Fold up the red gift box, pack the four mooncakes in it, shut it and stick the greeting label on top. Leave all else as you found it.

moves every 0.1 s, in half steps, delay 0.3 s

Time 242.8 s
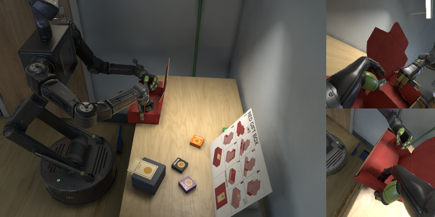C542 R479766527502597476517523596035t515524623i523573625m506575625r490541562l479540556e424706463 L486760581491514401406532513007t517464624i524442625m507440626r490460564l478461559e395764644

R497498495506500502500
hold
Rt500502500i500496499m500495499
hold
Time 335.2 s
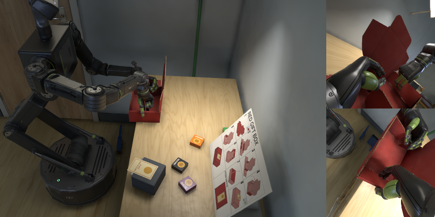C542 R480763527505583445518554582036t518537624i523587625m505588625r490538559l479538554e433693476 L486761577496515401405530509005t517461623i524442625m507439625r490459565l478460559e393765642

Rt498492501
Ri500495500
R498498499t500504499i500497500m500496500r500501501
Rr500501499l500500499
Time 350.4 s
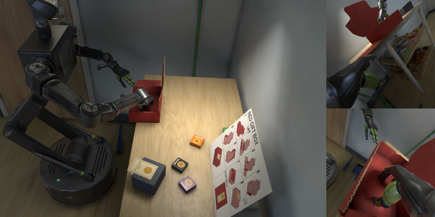C542 R479773545501600500514500599059t516508624i523582625m506582625r490541565l479539559e427711470 L446795630532591473430541558082t515460624i525365606m504360614r490462559l479462555e343747674

L531448509500520500500
L535440510502532501500m499500499
L545440509501540502500m499499499
L555444503501544502500
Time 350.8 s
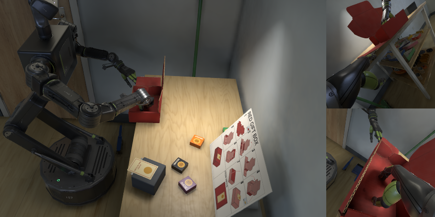C542 R479773545501600500514500599059t516508624i523582625m506581625r490541565l479539559e427711470 L455790628532590471433543560082t515460624i525365606m505361614r490462559l479462555e351750674

L562450494500546500500m499498498
L566454487500544500500i500498498m500499500
L565456477498538499500i500497497m501500501
L555458466498534499500i500495495m501501501
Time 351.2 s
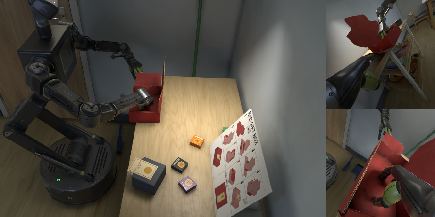C542 R479773545501600500514500599059t516507624i523582625m506581625r490541565l479539559e427711470 L465777630521591464454542578082t515460624i525366607m504360613r490462559l479462555e370746681

L541466464498528499500i500495495
L530474469498520499500i500497497
L517484478498510499500i499501501
Li499504504
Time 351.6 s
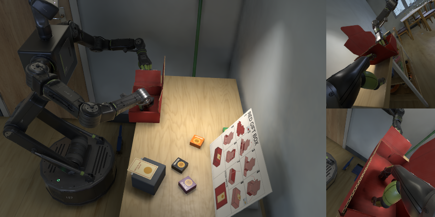C542 R479773546501600500514500599059t516507624i523582625m506581625r490541565l479539559e427711470 L477769624510590458478543588083t515460624i525365605m504360614r490462559l479462555e395744676

L501498496500500500500i499504504
hold
Li500499499m500498499
L501496490498500499500i501498498
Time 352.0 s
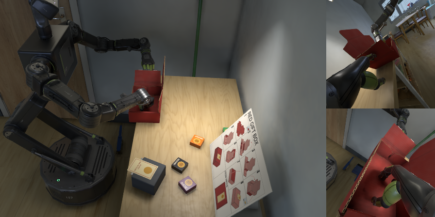C542 R479773546501600500514500599059t516507624i523582625m506581625r490541565l479539559e427711470 L479766621507590457484544588082t515460624i525366607m504361614r490462559l479462555e403743672

L500490477494500498500m500497498
L500484465490502497500i500499499m500496497
L500480456488502499500m500496496
L501480451488502499500m500496496
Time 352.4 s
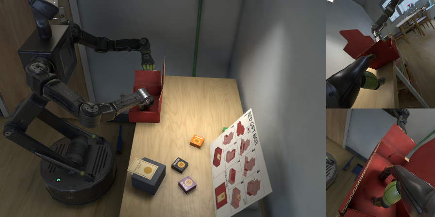C542 R479773546501600500514500599059t516507624i523582625m506581625r490541565l479539559e427711470 L479766620508589455484545588082t515460624i525366607m504361615r490462559l479462555e403744672

L502484449488502497500
L502492449492504498500m501499499
L503500451494504500500m501502502
L503504451496504499500m501504504
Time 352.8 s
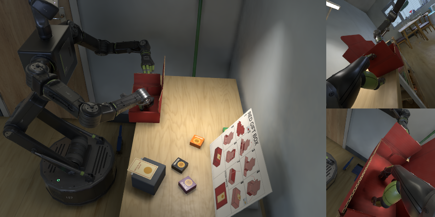C542 R479773545501600500514500599059t516507624i523582625m506581625r490541565l479539559e427711470 L480761608508584447487554583083t515460624i525365606m504358612r490462559l479462555e404747667

L503508453498504499500m501505505
L500510454502504501500m500503504
L500514456504504501500m500501501
L497514460508502500500m499497498
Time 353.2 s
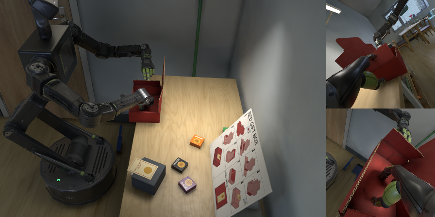C542 R479773546501600500514500599059t516507624i523582625m506581625r490541565l479539559e427711470 L480762598507582443489557581081t515460624i525365606m505362615r490462559l479462555e407750662

L496512463510502501500m500495495
L494510471510502501500m500496495
L493508479510500501500m501496495
L496506486m501499498
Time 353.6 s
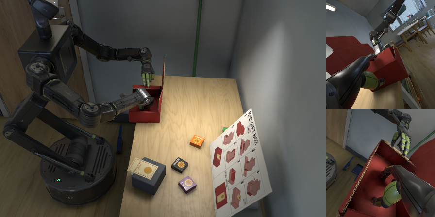C542 R479773545501600500514500599059t516507624i523582625m506581625r490541565l479539559e427711470 L480765590505584447491554584083t515460624i525365606m504359614r490462559l479462555e409751658

Lm501504503
L498504493t502497500i501500501m501508507
Lt503496499i501502502m501506506
Lt504494499i501501501
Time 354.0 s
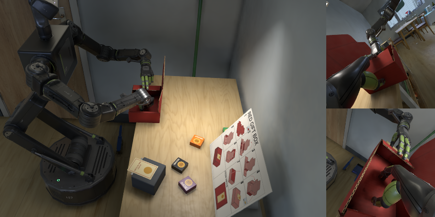C542 R479773546501600500514500599059t516507624i523582625m506581625r490541565l479539559e427711470 L479766588506586450490550586087t514462625i525365606m504356609r490462559l479462555e409751658

Lt505492498m501506506
Lt504490497i500499499m500507506
hold
hold
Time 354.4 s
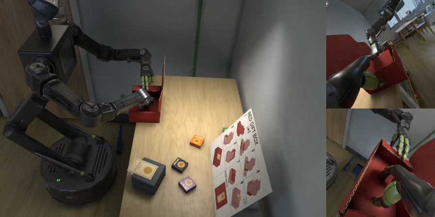C542 R479773546501600500514500599059t516507624i523582625m506581625r490541565l479539559e427711470 L479765588506586450490550586085t514463625i526366607m505358612r490462559l479462555e409751658

hold
Lt500499500i498506505m499504502
Li497504504m499509505
Lt501498500i497512508
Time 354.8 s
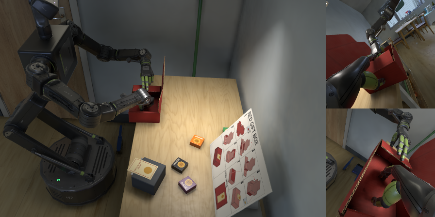C542 R479773546501600500514500599059t516507624i523582625m506581625r490541565l479539559e427711470 L479766588506587450490550586082t515461624i526366607m505361616r490462559l479462555e409750658

Lt503496499i499512508
Lt504494498i499512507
Lt504492497i500513506m500504502
Lt503490497i500513506m500504502
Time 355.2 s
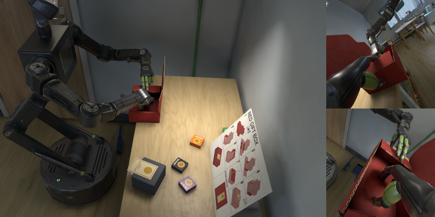C542 R479773546501600500514500599059t516507624i523582625m506581625r490541565l479539559e427711470 L479765588506586450491550586078t514463625i523375614m504366618r490462559l479462555e409750658

Lt502488497i500513506
Lt502487497i499513505
hold
hold
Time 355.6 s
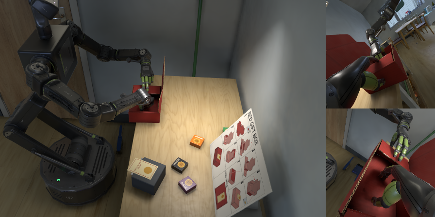C542 R479773546501600500514500599059t516507624i523582625m506581625r490541565l479539559e427711470 L479766588506587450490550586068t514462624i523385619m504372621r490462559l479462555e409750658

hold
hold
Lt502500499i499505502m500501499
Lt502502499i499514503m500510504
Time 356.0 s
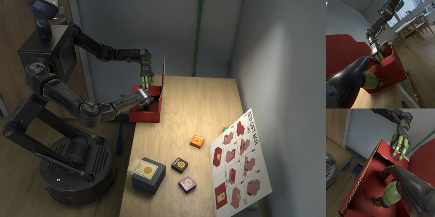C542 R479773546501600500514500599059t516507624i523582625m506581625r490541565l479539559e427711470 L479766588505587450490550586063t514461625i522392622m504372621r490462559l479462555e409750658

Lt503505500m500514505
Lt504501499m500514505
Lt506495498m500514504
Lt506488497i500505501m500514503
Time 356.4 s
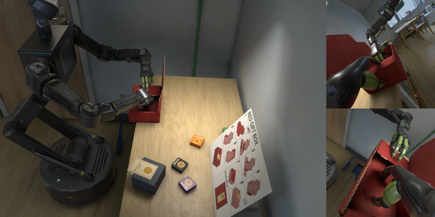C542 R479773545501600500514500599059t516507624i523582625m506581625r490541565l479539559e427711470 L479766587505587450490550586061t513464624i521397624m504378623r490462559l479462555e409751658

Lt507480494m500512502
Lt507476492m500508500
Lt506476491i500506501m500509500
hold
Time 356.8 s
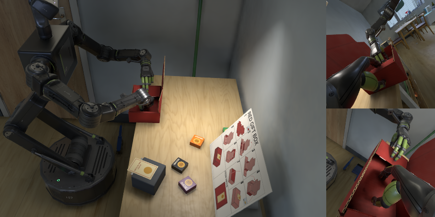C542 R479773545501600500514500599059t516507624i523582625m506581625r490541565l479539559e427711470 L479766587505587450491550586050t516464624i521402625m504396629r490462559l479462555e410751657

hold
Lt498500501i500506501m500507500
Lt498497499i500508501m500508500
L498498491502500501500t498494498i500508501
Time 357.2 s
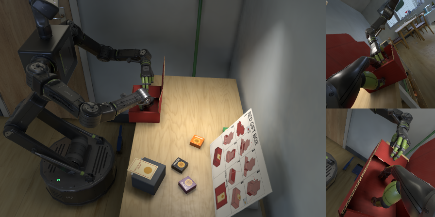C542 R479773546501600500513500599059t516507624i523582625m506581625r490541565l479539559e427711470 L479766588505587451490550586042t517459623i521404625m504400628r490462559l479462555e409751658

L502498492512502501500t498493498i500508501
L507496491520504502500t499490497
L510494488529506502500t499489496m500504499
L514492487534506503500
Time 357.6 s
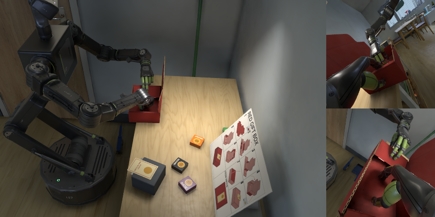C542 R479773545501600500514500599059t516507624i523582625m506581625r490541565l479539559e427711470 L479766587505588452490548587042t514464625i521408626m504404628r490462559l479462555e410750658

L514490485537504502500
L512490487537504500500
L508492488537502500500
L503494488538500498500
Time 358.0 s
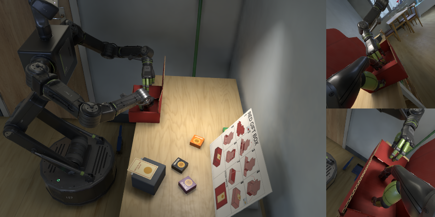C542 R480773545501600500514500599059t516507624i523582625m506581625r490541565l479539559e427711470 L481764586502597475493525597039t514464625i522412626m504408627r490462559l479462555e420743656

L501496488537500496500
L501498490535500495500t502492498m500502500
L502498492528498497500t504486496m500503499
L502496492519498497500t505482494m500504499
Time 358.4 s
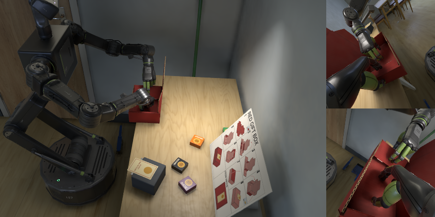C542 R480773545501600500514500599059t516507624i523582625m506581625r490541565l479539559e427711470 L482764586502600499495501600038t514464625i522413626m504409627r490462559l479462555e426738653

L500496494511500499500t504480493m500504499
Lt503479493
L500496494t502479492m500504499
hold
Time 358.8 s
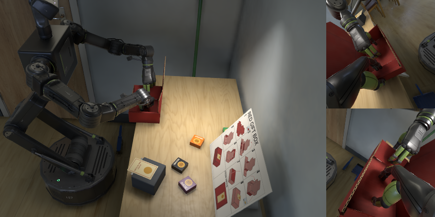C542 R480773545501600500514500599059t516507624i523582625m506581625r490541565l479539559e427711470 L482764586504598517493483598036t516463625i522413626m504411626r490462559l479462555e430734650

hold
L499496489509500498500
L499496489520498495500
L499496487528498495500
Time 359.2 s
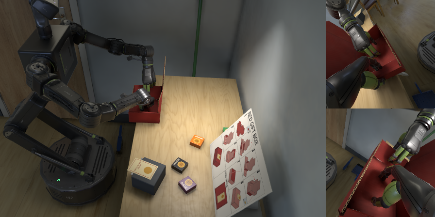C542 R480773545501600500514500599059t517507624i523582625m506581625r490541565l479539559e427711470 L482764586504598518494482598033t516461625i522413626m504412625r490462559l479462555e431734650

L500496485533498495500
L498496485533496493500
L498496485531496494500t498501500
L498496485524498494500t498500499
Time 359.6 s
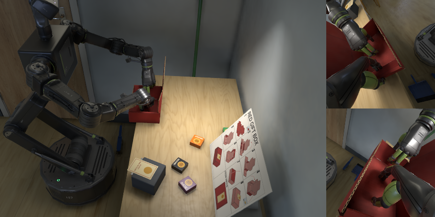C542 R480773545501600500514500599059t516507624i523582625m506581625r490541565l479539559e427711470 L482764587506594534492466594031t516460624i522414626m504413625r490462559l479462555e433731647

L499496487519498497500t498500499
Lt498497498
L499496496504500499500t500491497
Lt502485495
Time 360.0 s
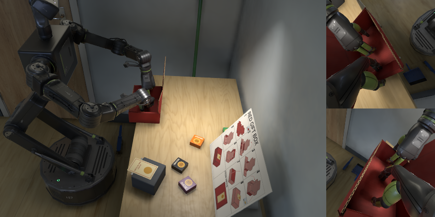C542 R480773545501600500514500599060t516507624i523582625m506581625r490541565l479539559e427711470 L482764586508584554488447584036t514465625i521414627m504414625r490462559l479462555e438727639

hold
hold
Lt502497499i502498500m502505500r500498506l500499504
L499498496t503486494i501505499m502511498r500497504l500499502
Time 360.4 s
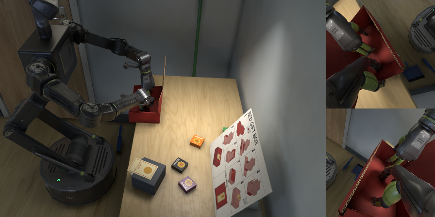C542 R480773545501600500514500599060t516506624i523582625m506581625r490541565l479539559e427711470 L482764586509583555488446583034t514463624i521414627m504413625r490462559l479462555e438727639

Lt504475488i501511499m501517497r500498501l500498499
Lt504473487i500511499r500500497l501499497
Lt503472487i500509499m500517497r500500497
Lr500500497l501499498
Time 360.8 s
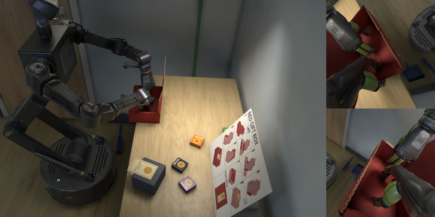C542 R480773545501600500514500599060t516506624i523582625m506581625r490541565l479539559e427711470 L482764586509583555488446583032t515463623i523416626m506415625r490460563l478461557e438727639

Li500507500r500500497l500499498
L499498498r499499497l500500498
Ll500499498
L499498498
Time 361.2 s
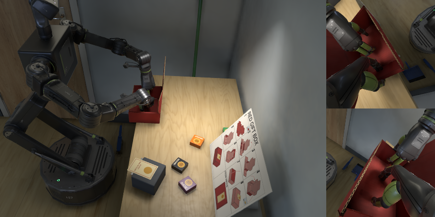C542 R480773545501600500514500599060t516506624i523582625m506581625r490541565l479539559e427711470 L482764586509584554488447584028t515461623i523419625m506416625r491460559l479459554e438727639

hold
L498498499t503474488r500498499l500500499
hold
hold
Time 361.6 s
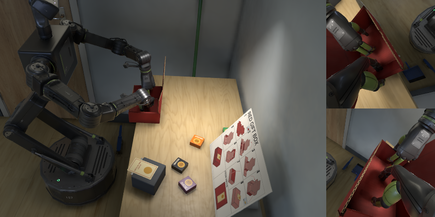C542 R480773545501600500514500599060t516506624i523582625m506581625r490541565l479539559e427711470 L482764586509584554488447584028t515461623i523419626m506416625r490459557l479458551e438727639

hold
L498498499
hold
L498498499
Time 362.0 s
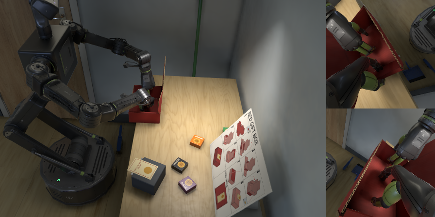C542 R480773545501600500514500599060t516506624i523582625m506581625r490541565l479539559e427711470 L482763586509584554488447584027t515460623i523419626m506416625r490457556l478458551e438727640

L498498499499500502500
L498498501496500501500t503478489i500507499m499516497
L498498501493500502500
L497496503491500502500t503476488i500509498m499518496
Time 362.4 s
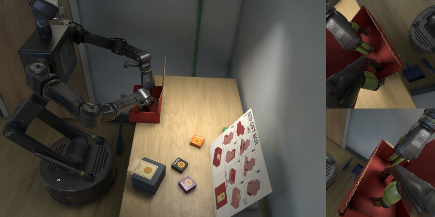C542 R480773545501600500514500599060t516506624i523582625m506581625r490541565l479539559e427711470 L482763587509584554488447584024t515458622i523420626m506417625r490457556l478458551e438727640

L499496504487500503500
L498496506484500504500
L498498506482500505500t504476489m499516496
L500498506478502506500
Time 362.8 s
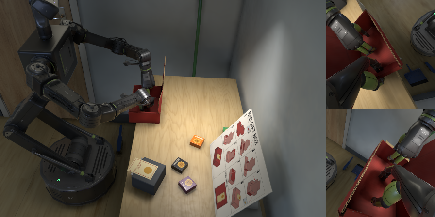C542 R480773545501600500514500599060t516506624i523582625m506581625r490541565l479539559e427711470 L482763587508589546490455589019t515456622i524424625m506421625r490457556l478458551e436729643

L500498506476502506500t504477489i499507499m500516495
L500500506478500506500
L501500504479500507500i499508499m500517495
L499502502484500504500
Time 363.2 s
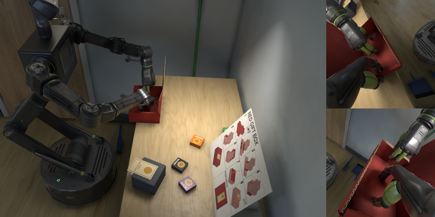C542 R480773545501600500514500599060t516506624i523582625m506581625r490541565l479539559e427711470 L482763588506595532493468595014t515453621i524424625m505422625r490457556l478458551e434731647

L499500502491500502500
hold
L498500499
Lt503479490i500508499m500515495
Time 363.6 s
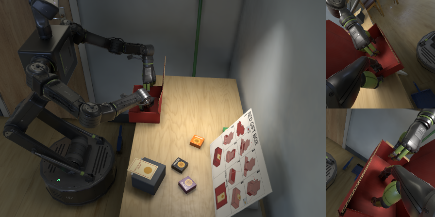C542 R480773545501600500514500599060t516506624i523582625m506581625r490541565l479539559e427711470 L482763589503598518494482598011t515451621i523426625m505425624r490457556l478458551e431733651

hold
hold
Lt503478489i499509498m500517495
hold
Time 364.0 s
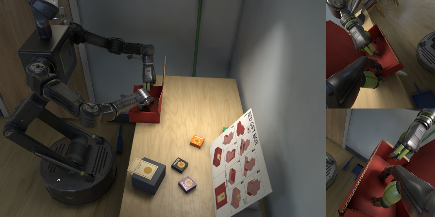C542 R480773545501600500514500599060t516506624i523582625m506581625r490541565l479539559e427711470 L482763589502598518494482598009t515450621i524427625m506425624r490457556l478458551e430733651

hold
L499502496500500500500t504477490
L499500498496500501500
L499500498489500501500
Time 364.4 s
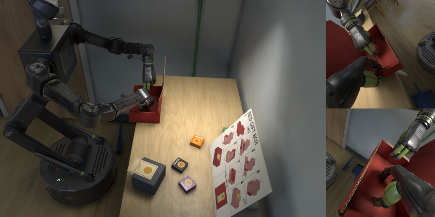C542 R480773545501600500514500599060t516506624i523582625m506581625r490541565l479539559e427711470 L482763589502598518494482598005t515449621i523430624m506428624r490457556l478458551e430733651

L499502498485500502500
L499502498483500501500
L499500498483500501500t504477487m499515494
L499500498481502501500
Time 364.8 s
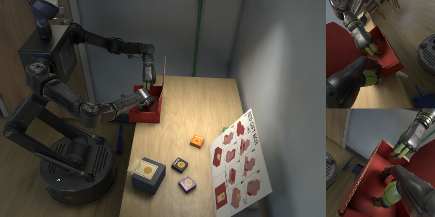C542 R480773545501600500514500599060t516506624i523582625m506581625r490541565l479539559e427711470 L482763589502599511494489599004t515449623i523430624m506428624r490457556l478458551e429735653

L501500498483500501500e489506511
L501498496485500502500
hold
L500496494496500501500
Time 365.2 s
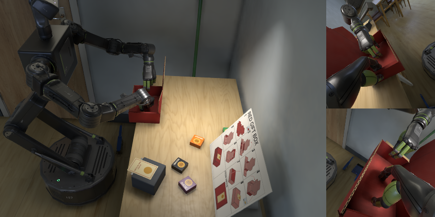C542 R480773545501600500514500599060t516506624i523582625m506580625r490541565l479539559e427711470 L482763589501600499495501600004t514448622i523430624m505428624r490457556l478458551e426737654

hold
L500496494498500499500
hold
hold
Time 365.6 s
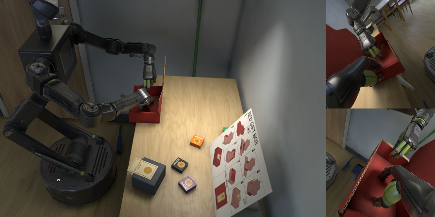C542 R480773545501600500514500599060t516506624i523582625m506580625r490541565l479539559e427711470 L482764589499600494495506600004t514448622i523430624m505428624r490457556l478458551e425737656

L500500494506500500500
L500502492515500500500
L500506492521500500500t505478489
L500512494523500500500
L500516494520500502500
